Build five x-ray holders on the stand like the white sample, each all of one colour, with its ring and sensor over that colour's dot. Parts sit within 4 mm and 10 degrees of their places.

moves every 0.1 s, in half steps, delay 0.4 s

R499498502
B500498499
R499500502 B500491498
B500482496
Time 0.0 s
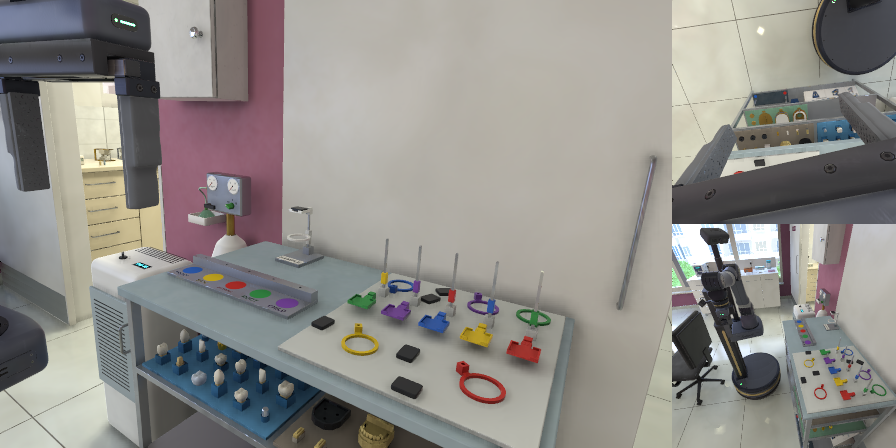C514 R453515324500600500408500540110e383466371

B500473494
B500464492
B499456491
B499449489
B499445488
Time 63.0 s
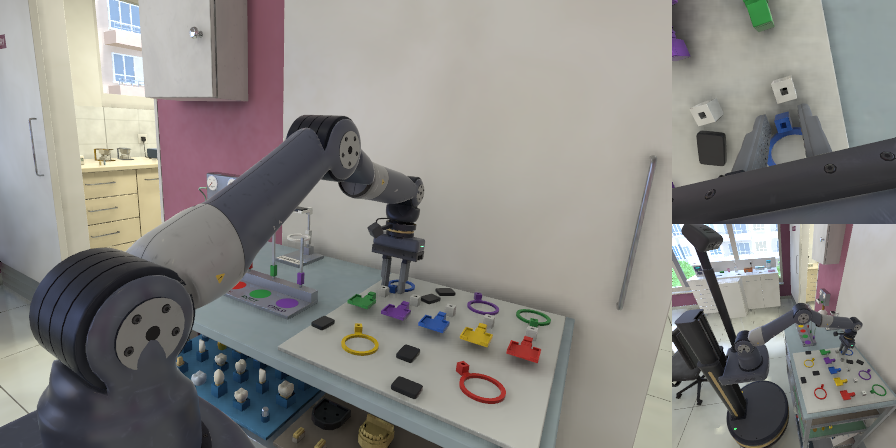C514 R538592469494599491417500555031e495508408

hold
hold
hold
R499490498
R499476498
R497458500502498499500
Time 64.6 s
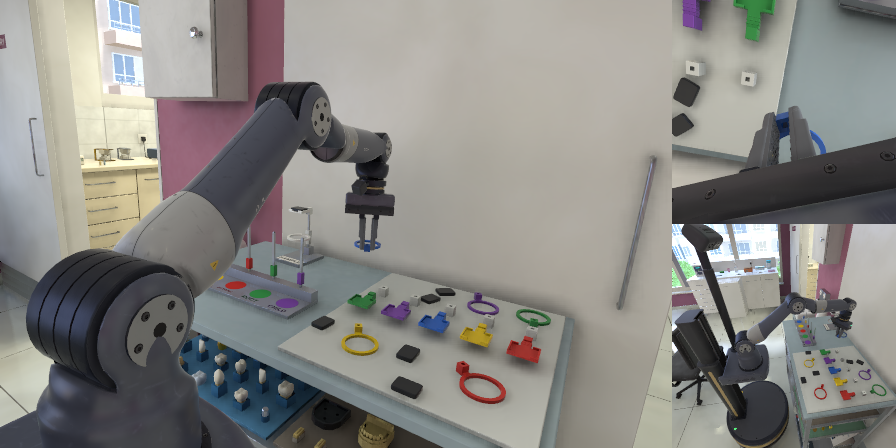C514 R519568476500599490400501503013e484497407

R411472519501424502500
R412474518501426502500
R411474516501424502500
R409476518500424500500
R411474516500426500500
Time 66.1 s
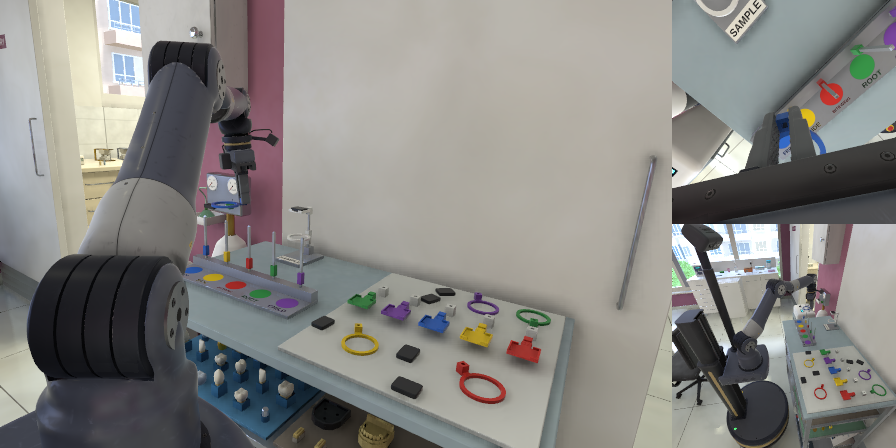C514 R440547495509599506559500419013e442486407

R464524505
R487526501
R499520498
hold
R502500496
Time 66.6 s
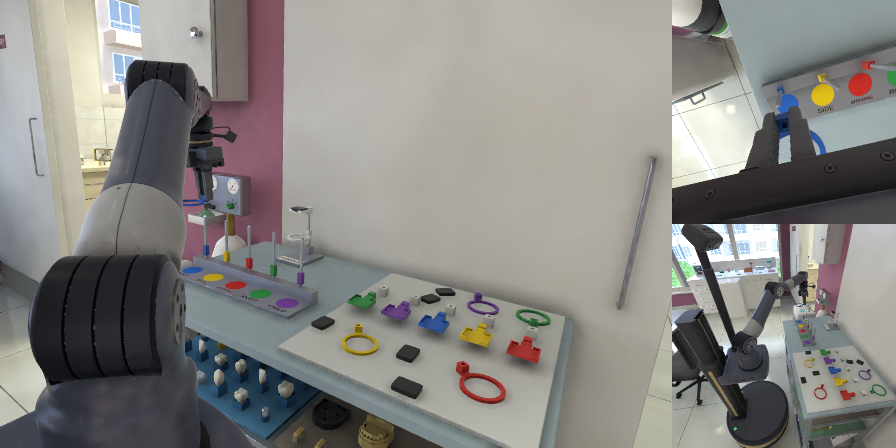C514 R420549499506599509584500445013e434491410

hold
hold
R503508503
R504518507
R504522507
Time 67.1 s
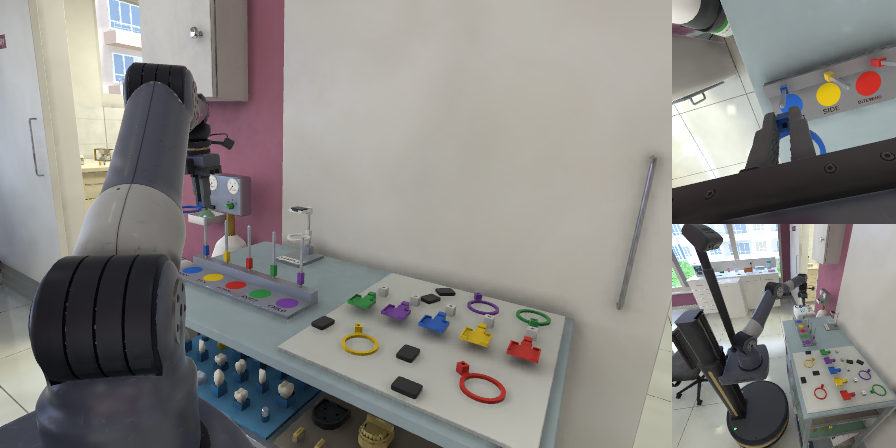C514 R419552499506599509583500445013e433492411

R501518502
R502516499
R500512497
hold
hold
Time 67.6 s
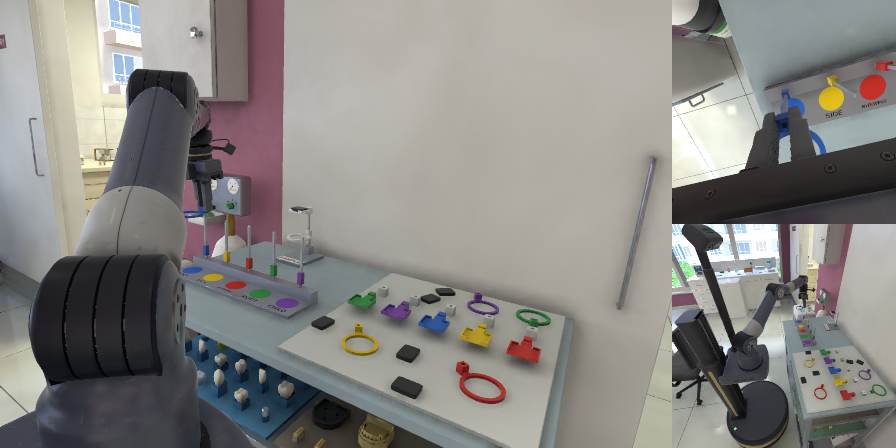C514 R420556501506599509583500445013e433494412

hold
hold
hold
R503498497
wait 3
R500510497
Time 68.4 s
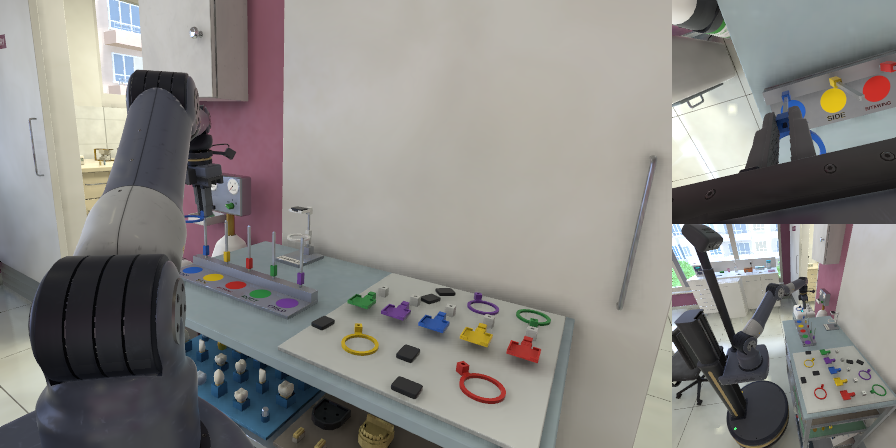C514 R419559501506599509583500445013e433495412

R500524497
R502542496
R500554497
R500560497
R500556497
R503542497
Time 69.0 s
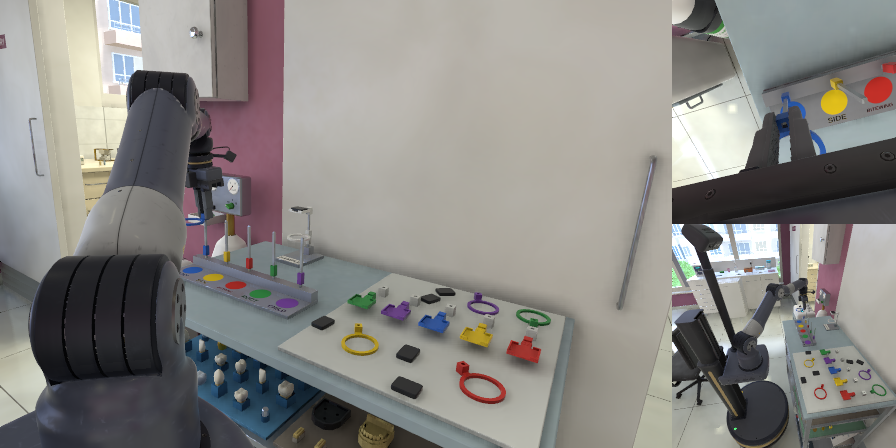C514 R420563501506599509583500445013e433495413

R503526497
R500510497
hold
R500500497
hold
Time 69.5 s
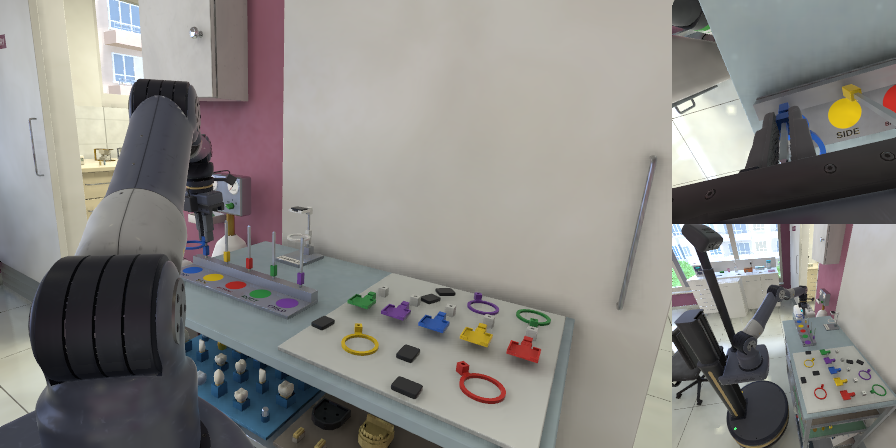C514 R420577501506599509583500445013e433498415

R500500497500500500518
hold
hold
hold
hold
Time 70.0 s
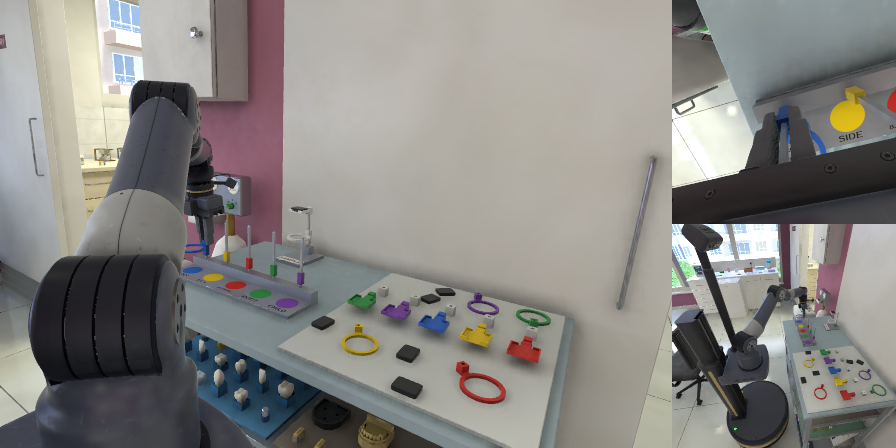C514 R420578501506599509583500445016e433498415

hold
R502484499
R502472496
R500464479500502500500
R500468457498508501500
R504470425498526501500
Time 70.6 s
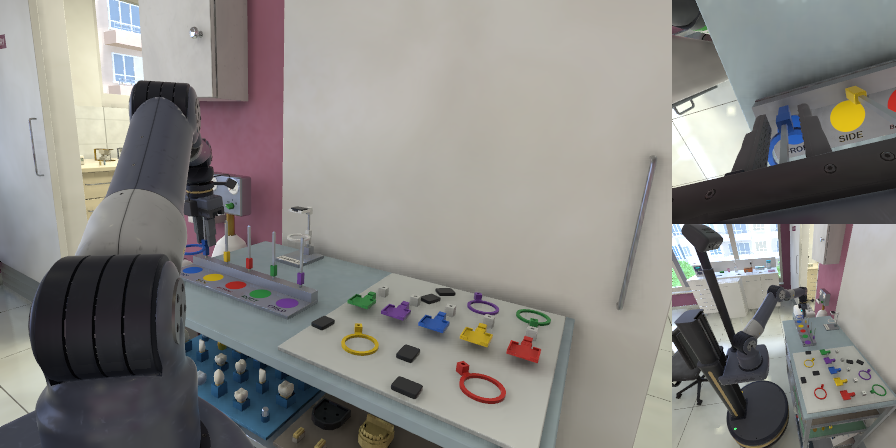C514 R420577501506599509583500445031e433498415

R511478397498544501500
R520484379498558501500
R530490376498564501500
R543494375497568503500
R554498379497570503500
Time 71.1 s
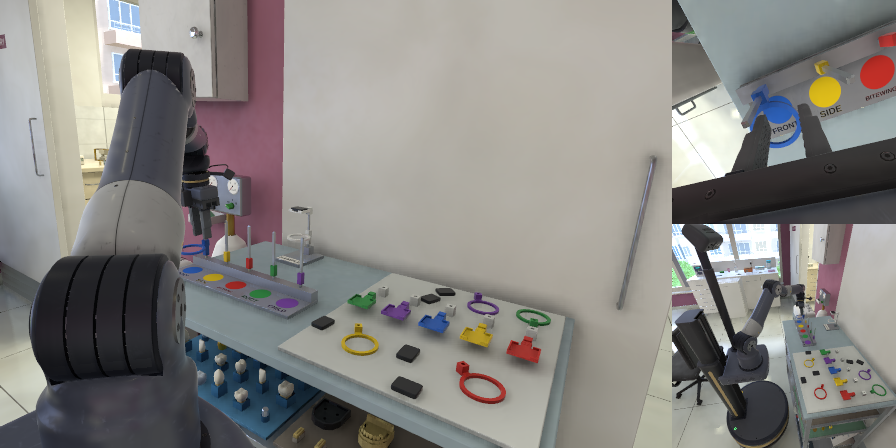C514 R421569486506600507571500430031e434483403

R565500388497572503500
R573502395497574503500
R584504401500574503500
R590506409500574503500
R596506419500574503500
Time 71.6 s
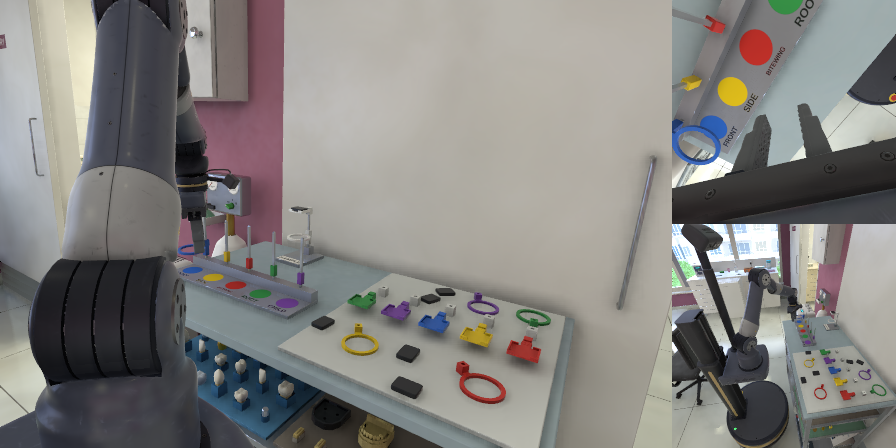C514 R433569453507600502515501401031e441466381

R600506429500572503500
R608508438500572503500
R616508447501572502500
R621510459500572500500
R626512468500570500500
